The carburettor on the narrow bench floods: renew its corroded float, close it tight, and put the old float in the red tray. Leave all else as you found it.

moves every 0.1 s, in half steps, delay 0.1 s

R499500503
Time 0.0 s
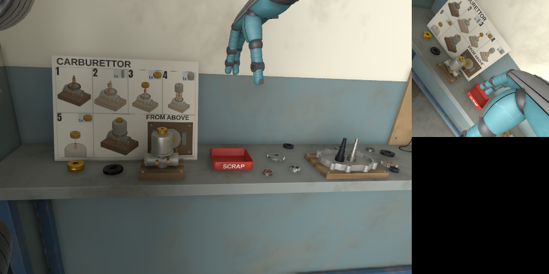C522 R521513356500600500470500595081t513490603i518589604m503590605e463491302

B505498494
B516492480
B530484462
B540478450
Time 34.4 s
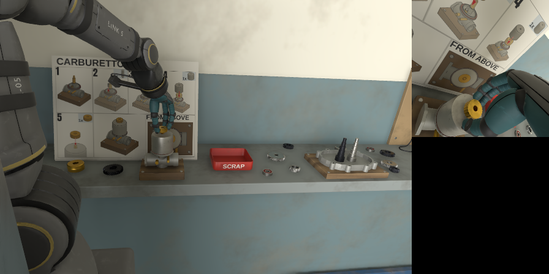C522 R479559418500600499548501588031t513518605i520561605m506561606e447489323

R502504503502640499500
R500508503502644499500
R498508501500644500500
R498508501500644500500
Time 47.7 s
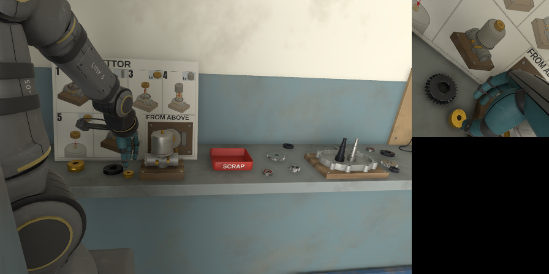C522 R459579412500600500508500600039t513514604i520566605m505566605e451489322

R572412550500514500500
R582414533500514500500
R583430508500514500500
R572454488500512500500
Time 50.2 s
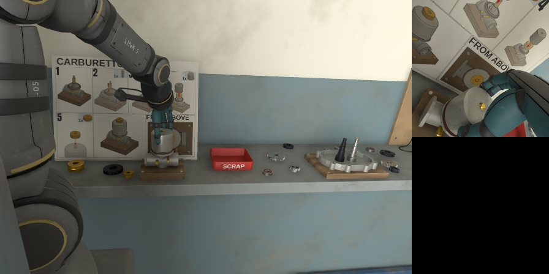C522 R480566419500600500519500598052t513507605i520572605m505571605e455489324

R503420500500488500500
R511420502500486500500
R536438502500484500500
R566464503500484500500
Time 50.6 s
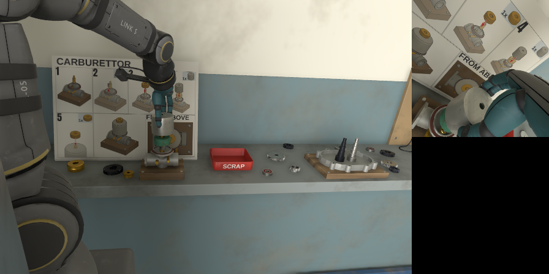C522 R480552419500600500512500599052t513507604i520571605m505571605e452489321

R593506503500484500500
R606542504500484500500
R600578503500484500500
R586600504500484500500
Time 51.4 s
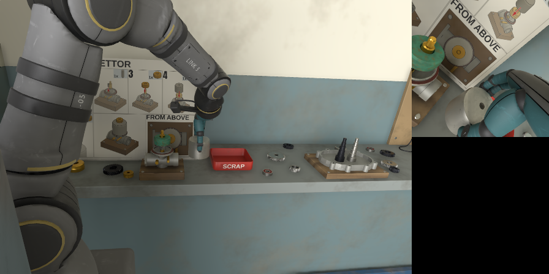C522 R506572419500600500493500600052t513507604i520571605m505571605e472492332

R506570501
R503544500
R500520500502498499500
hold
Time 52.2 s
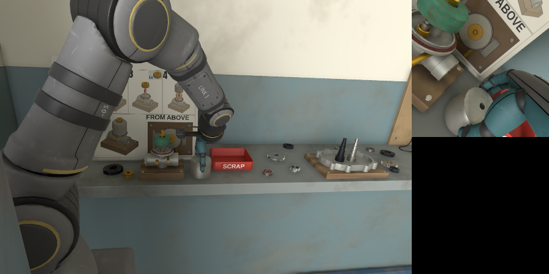C522 R507585419500600500489500599052t512507604i520571605m505571605e482496335

hold
hold
R498500501
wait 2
Rt501510500i500495500m500495500
R500498500t501500500i500499500m500499500
R500490500500502500500t500499500i500501500m500501500
R500480500500506500500t500499500i500502500m500502500
R496456501500514500500t500499500i500503500m500503500
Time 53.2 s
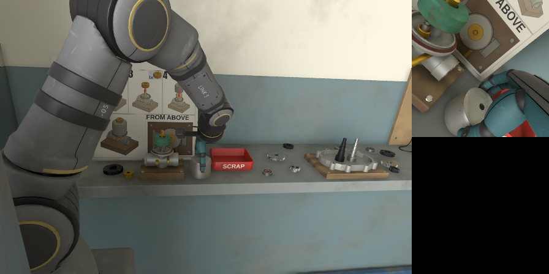C522 R507584419500600500489500599055t512505604i520572605m505572605e482496335

R487436502500520500500t500498500i500503500m500503500
R457420501499526498500t500494500i500506500m500506500
R424416499499530498500
R393422497500532500500
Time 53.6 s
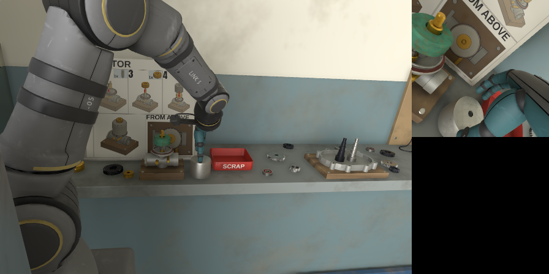C522 R505575419500600500499500600061t512502605i520576605m505576605e474493332

R381434498500532500500
R391458498500530500500t501500500
R411482499500524500500
R444510500498516501500
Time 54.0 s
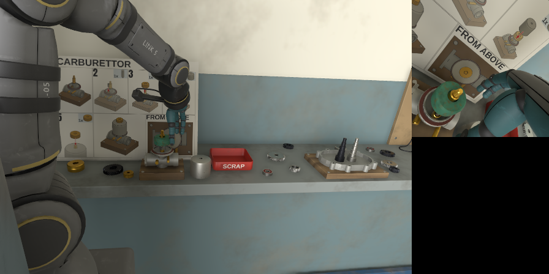C522 R489565419501600500515500599068t512498604i520579605m505579605e458489325

R472528502
R491526501
R498516501
hold
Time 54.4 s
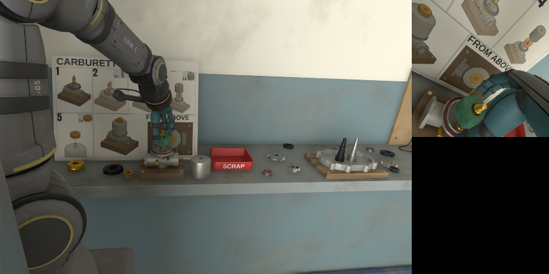C522 R479567419500600500523500597068t513499604i520579605m505579605e456489324

hold
hold
Rt500503500i499497500m500497500
R501500502500502500500t500508500i499492500m500492500
R501500502500504500500t500512500i500488500m500488500
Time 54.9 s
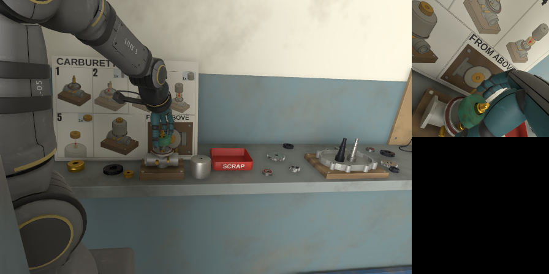C522 R479567419500600500523500597065t513500605i520578605m505578605e456489324

Rt500512500i500488500m500488500
R501500502500504500500t500511500i500488500m500488500
R501500502500504500500t500510500i500490500m500490500
R501500502500504500500t500498500i500499500m500499500
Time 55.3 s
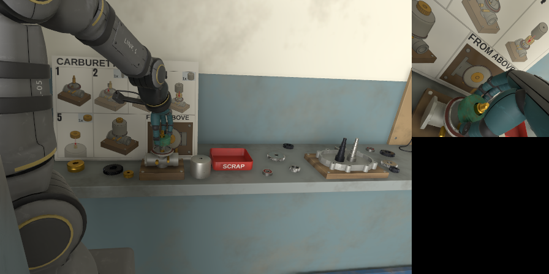C522 R479567419500600500526500597039t513512605i520564606m505564606e456489324

R500500500500504500500t500503499i500499499m500499499
R500500500500504500500t501509498i499498499m500497498
R500500500t501513498i499495499m500495498
R501500502500504500500t501511499
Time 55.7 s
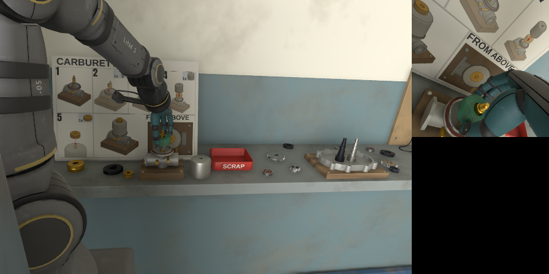C522 R479567419500600500528500596038t513513604i520564605m505564605e456489324

R501498502t500512499i500493499m500494499
R501486502500504500500
R500472500500504500500
R500448500500506500500
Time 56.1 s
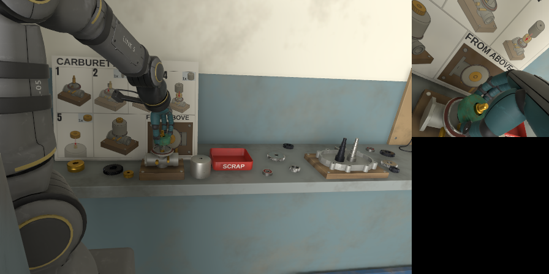C522 R479567419500600500529500596038t513513605i520563605m505563605e455489324

R504428502500510500500
R520426508500512500500
R541438517500514500500
R575470531500516500500
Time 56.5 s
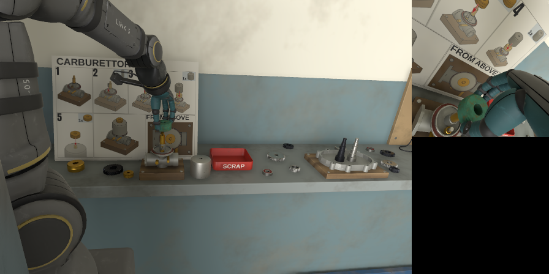C522 R481556419500600500535500594038t513513605i521563605m505563605e453489321

R602504541500516500500
R620534546500516500500
R626552548500516500500
R625564547500516500500
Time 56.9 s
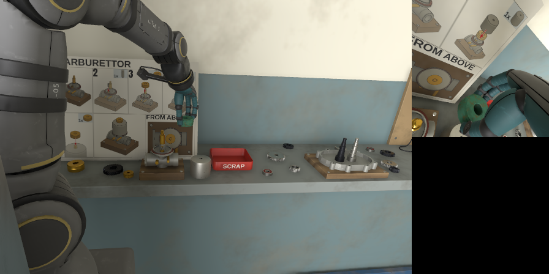C522 R497556425500600500543500590038t513513605i521563605m505563605e461489328

R621572547502516499500t502512498i499494499e592542565
R618576547502514499500
R614576545502512499500
R598568539
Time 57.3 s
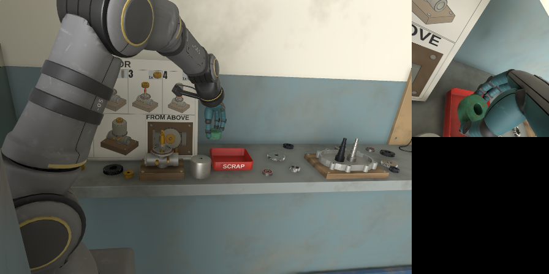C522 R517567433500600500551501586037t513513605i520563605m505563605e476496339

R578558531
R548536520
R524518510
hold
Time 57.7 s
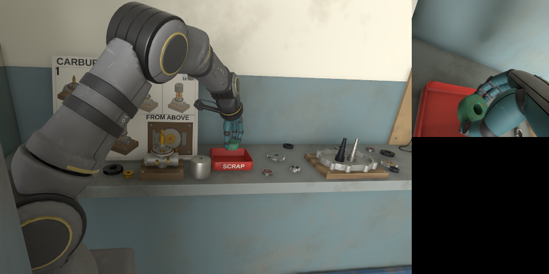C522 R529576438500600500553500585037t514513605i520563605m505563605e486504347

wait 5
R498498501
hold
hold
R496518498
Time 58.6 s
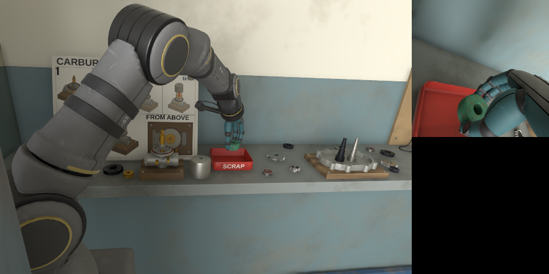C522 R530577438500600500553500585037t514513605i520563605m505563605e487504347

R495538496
R495556496
R498560497
R497550500
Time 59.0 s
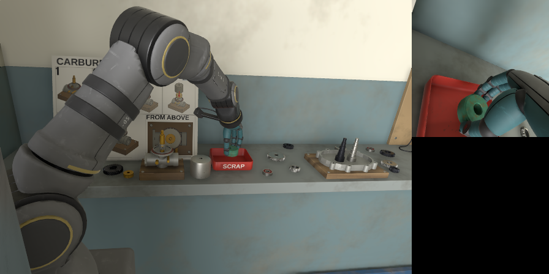C522 R529582438500600500553500585037t514513605i520563605m505563605e487505348

R500536500t500512498
R500518500
R500508500
hold
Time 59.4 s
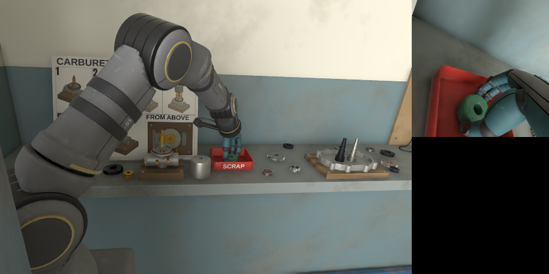C522 R529588437500600500553500585037t513513604i520563605m505563605e488507350

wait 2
Rt500506499i499497499m500497499
R500496500t501500500i500499500m500499500
R500490500500498500500t500499500i500501500m500501500
R500478500500496500500t500499500i500502500m500502500
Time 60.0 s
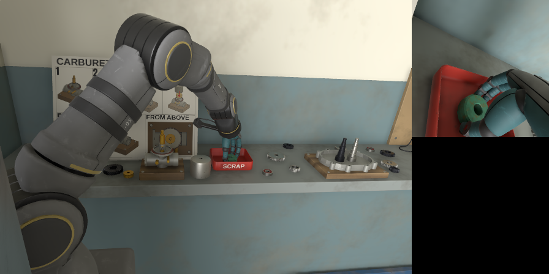C522 R529588437500600500553500585039t513512604i520563605m505563605e488507350

R497448500500490500500t500499500i500503500m500503500
R493416497500482500500t500498500i500503500m500503500
R478388489500476500500t500496500i500504500m500505500
R456380479500472500500t499498500
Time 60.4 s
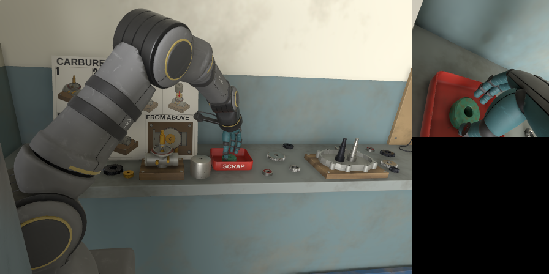C522 R529582437500600500549500587043t513510604i520566605m505566605e488505347

R427388466500472500500
R404404457500470500500i500501500
R387426450498470501500i500501500
R374446449498470501500
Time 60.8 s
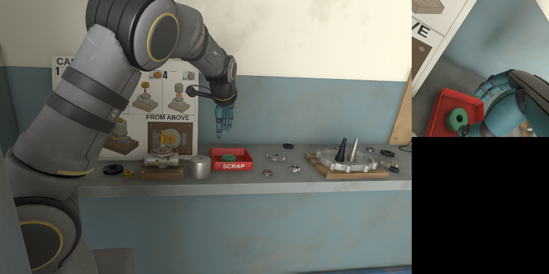C522 R519563433501600501534499594049t513508604i520569605m505570605e483497337

R365466450498470501500
R362480453498470501500
R360494456498470501500
R358502460498470501500e365490475
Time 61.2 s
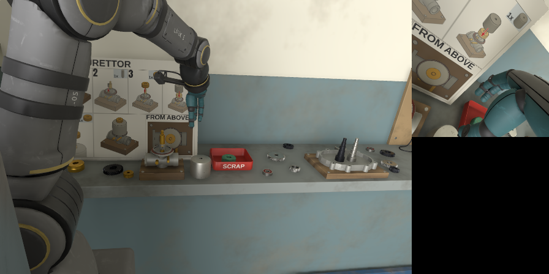C522 R501556425501600501520499598049t513508604i520570605m505570605e467490327

R357510466500470503500e372502475
R356516472500470503500e390508472
R356522476500470503500
R357526480498472501500
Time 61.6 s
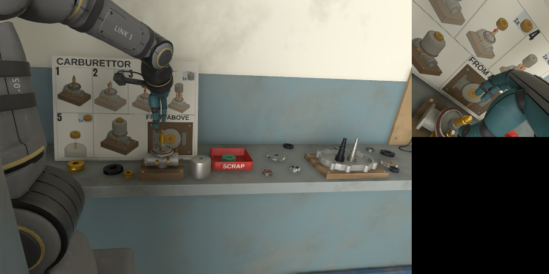C522 R477556419501600500503500600049t513508604i520570605m505570605e446490323

R359532486500472500500
R359538491500470500500
R363544496500470500500e495502493
R365552499498470501500e509498509
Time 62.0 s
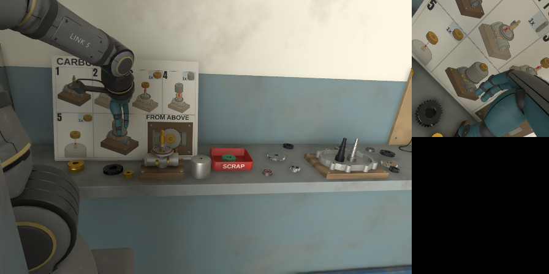C522 R450561416501600500484500599049t513508604i520570605m505570605e438491318

R370562503498474501500e518496529
R378568507500478503500e514498541
R404570509
R432566508
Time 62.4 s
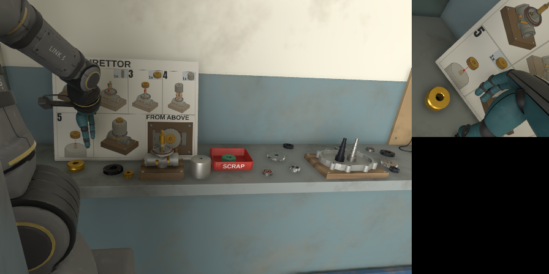C522 R428571416501600499469501595049t513508604i520570605m505570605e439491321

R465548505
hold
R496508501
hold
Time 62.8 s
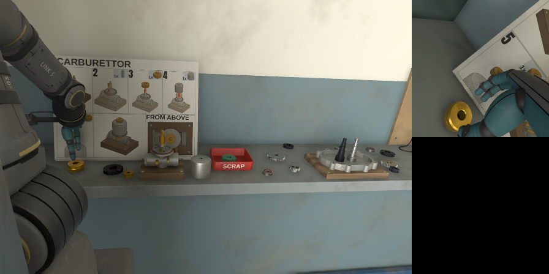C522 R420580417500600500466500594049t513508604i520570605m505570605e438492327

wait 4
R503500500
hold
hold
R504522502t500497500i500504500m500504500
R502542503
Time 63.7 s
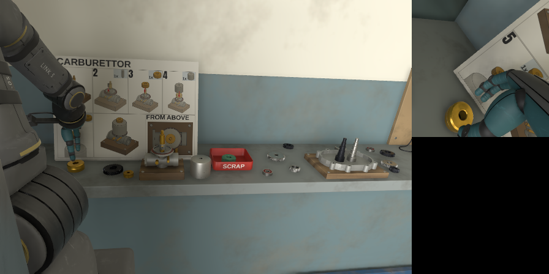C522 R420580416500600500466500594049t513508604i520570605m505570605e438492327

R504554502t500497500
R501550502
R503534500
hold
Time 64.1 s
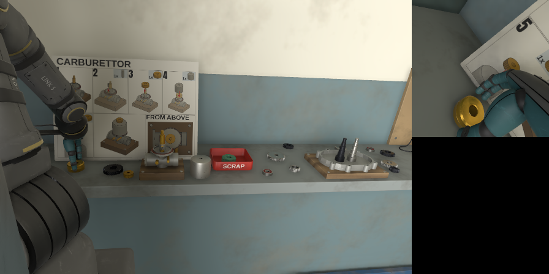C522 R420588417500600500466500594056t512505605i520574605m505574605e437493331

hold
hold
hold
Rt500503500i500496500m500497500
R500498500500502500500t500509500i500491500m500492500
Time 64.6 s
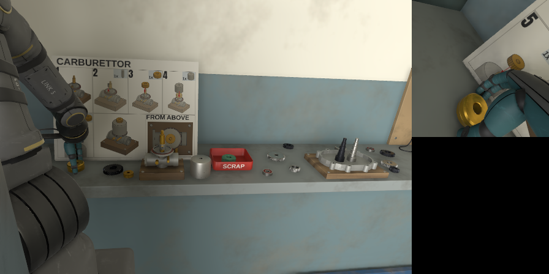C522 R420590417500600500467500594056t512505605i520574605m505574605e437493333

Rt500512500i500487500m500488500
R500500500500504500500t500511500i500488500m500488500
R501500502500504500500t501500500i499500500m500500499
R501498502500504500500t501505499i499500500m500501499
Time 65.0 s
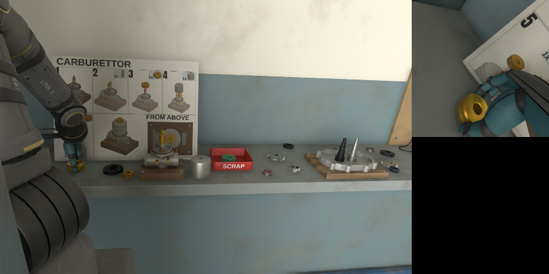C522 R420590417500600500467500595039t512513605i521564605m505564606e437493332

R504488502500506500500t501510498i499498499m500499498
R508472501500506500500t501511498i500495499m500497499
R530448501500514500500t500511498i500492499m500494499
R556428503500520500500
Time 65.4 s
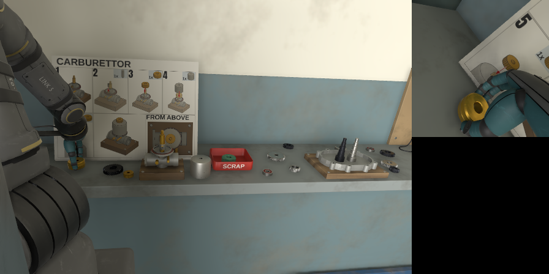C522 R420588417500600500470500596038t513515604i520565605m505565605e436493331

R583418503500528500500m500494499
R600416503500532500500i499493499
R613420504500534500500e477504460
R618424505500534500500
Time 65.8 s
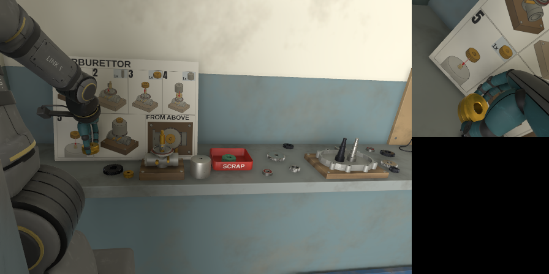C522 R433574417500600500486500599038t512514604i521564605m505564605e437492323

R623428504500534500500
R624434503499534498500
R627438504499534498500
R627444504499534498500e497502519
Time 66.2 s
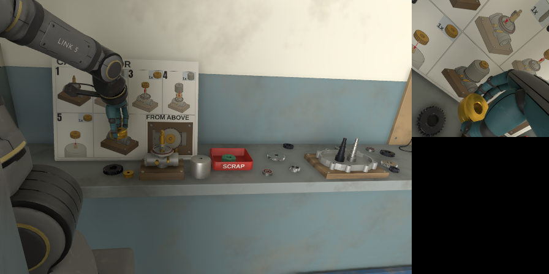C522 R453562418500600500505500600038t512514604i520564605m505564605e434492320

R626452505500530500500e511498526
R618462505502526499500
R593484504
R563504503
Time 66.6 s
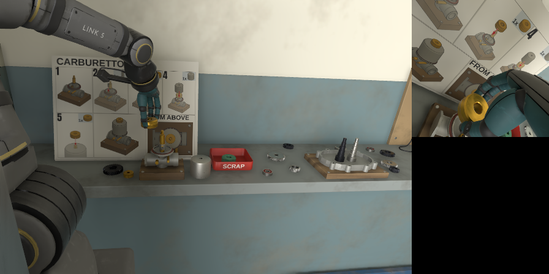C522 R473555418500600500521500598038t512514604i520564605m505564605e435492323

R533512501
hold
hold
R501500502
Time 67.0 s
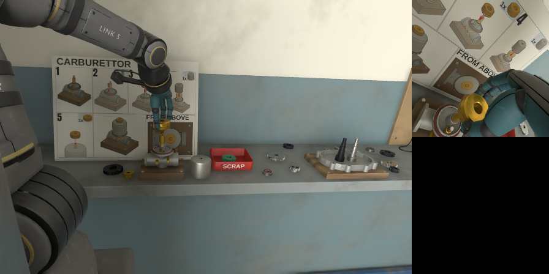C522 R479556418500600500523500597038t512514604i520564605m505564605e440491325

R501500502
hold
R501506502
R502518503
R504530502
R504536502
R501540502
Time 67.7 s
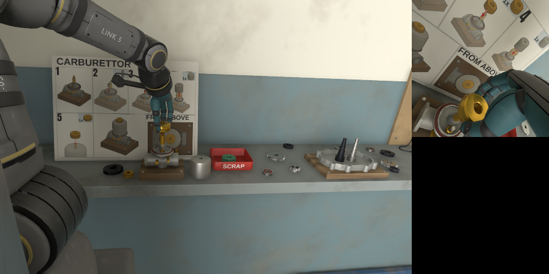C522 R479558418500600500523500597038t512514604i520564605m505564605e441491326

R501540502
R501536502
R501530502t502511499m500495500
R501522502
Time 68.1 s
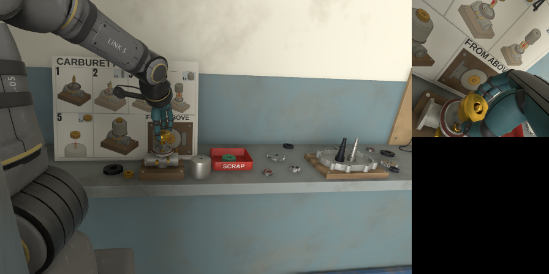C522 R480565419500600500523500597038t512514604i520564605m505564605e445490326

hold
hold
R500502500
hold
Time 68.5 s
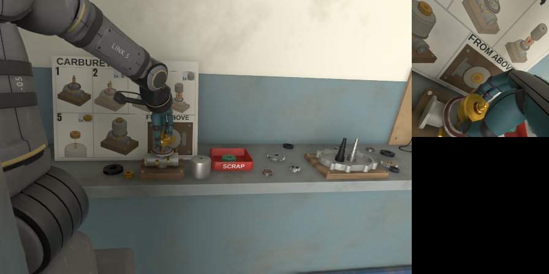C522 R480567419500600501523499597038t513514604i520564605m505564605e447490327

hold
Rt500509499i499495499m500497499
R500500500t500503500i500498500m500499500
R500492500498496501500t500499500i500501500m500501500
R503484500498490501500t500499500i500501500m500501500
R508474501500482500500t500498500i500502500m500502500
R518468502500476500500t500498500i500503500m500503500
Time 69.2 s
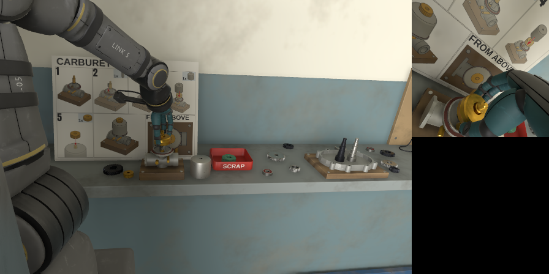C522 R480567419500600500522500597040t513512605i520565605m505565606e447490326

R546486502500472500500t500495500i500506500m500506500
R577510502500472500500t500490500i500510500m500511500
R607536503500472500500t500488500i500512500m500513500
R618550505500472500500
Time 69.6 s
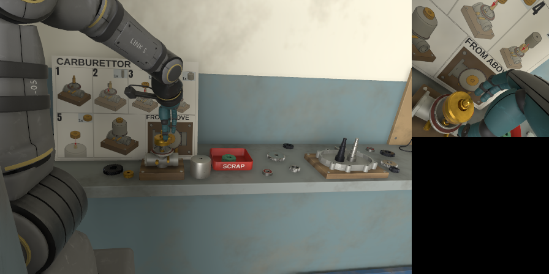C522 R486564419500600500507500600052t513507605i521571605m505572606e457489325

R608554505500474500500
R587550503500480500500e613544504
R554532501500488500500e570532502
hold
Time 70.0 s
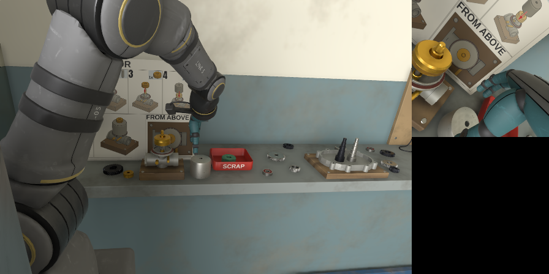C522 R503572419500600500492500600070t513498605i521580605m505581606e483495326

R508504501
hold
hold
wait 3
R498498501
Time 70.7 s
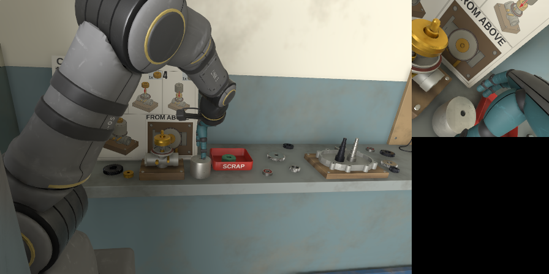C522 R507574419500600500490500599070t513498605i521580605m505581606e487497326

hold
hold
R498500501
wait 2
R497514500
R496530498
R496546498
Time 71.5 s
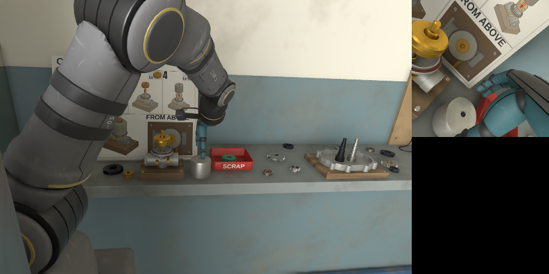C522 R506574419500600500490500599070t513498605i521580605m505581606e487497326

R497552500
R498548501
R501538502
R498522501
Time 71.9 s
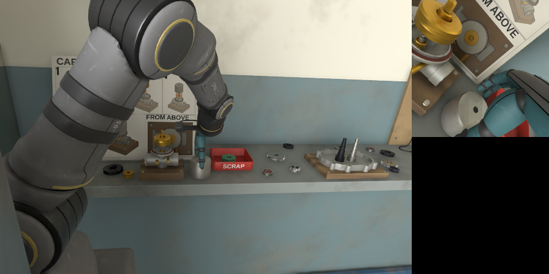C522 R506581419500600500490500599070t513498605i521580605m505581606e490499327

hold
hold
hold
R501500502500498500500t500502500i499497500m500498500
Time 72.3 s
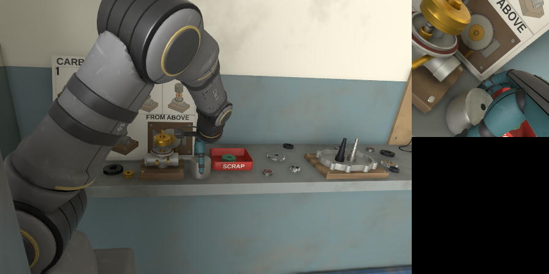C522 R506585419500600500490500599070t513498605i521580605m505581606e491500328

Rt500508500i499492500m500492500
R501500502500496500500t500512500i500488500m500488500
Rt500511500i500488500m500488500
R500500500500496500500t500506500i501500500m500497500
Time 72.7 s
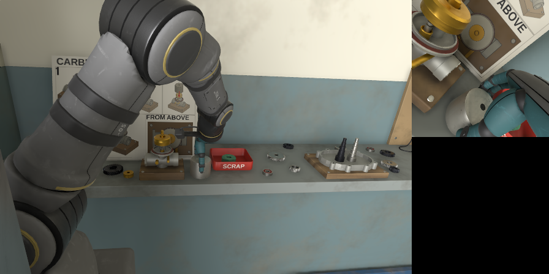C522 R506585419500600500488500599054t513505605i520571605m505572606e492500328

R500500500500496500500t500506500i499498500
R500500500500496500500t500514500i499495500m500496499
R498498501t501519498i499490499m500492498
R498488501499498498500
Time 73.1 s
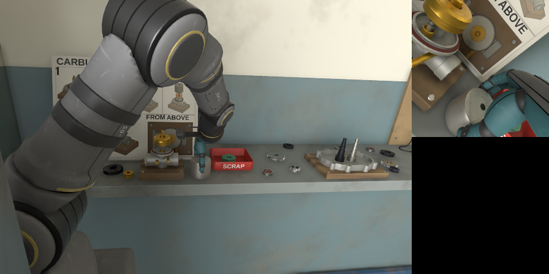C522 R506585419500600500486500599053t513506605i520572605m505572606e492501328

R498470501t501519498i499488499m500490498
R496438501
R491410501
R477390502500502500500i499489499
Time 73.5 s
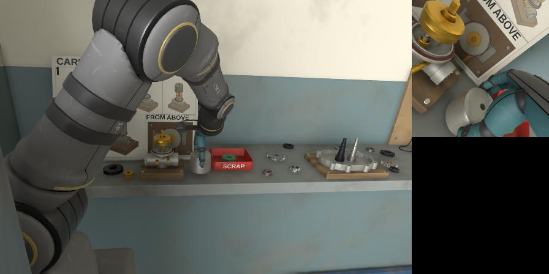C522 R506579419501600500485500599052t513507605i520571605m505571605e490499327

R461382500
R442384501500504500500
R427390500
R412406500
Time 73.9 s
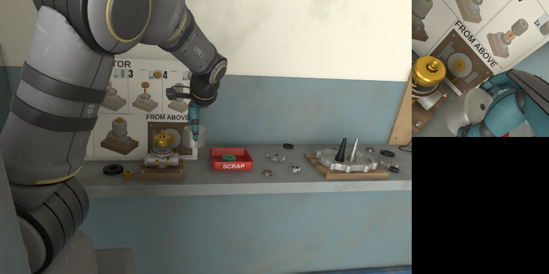C522 R499560419501600500487500599052t513507605i520571605m505571605e479493324

R404426499498502501500e325484529
R408458501e338500533
R419484503e377508523
R448510502501500502500e436508506
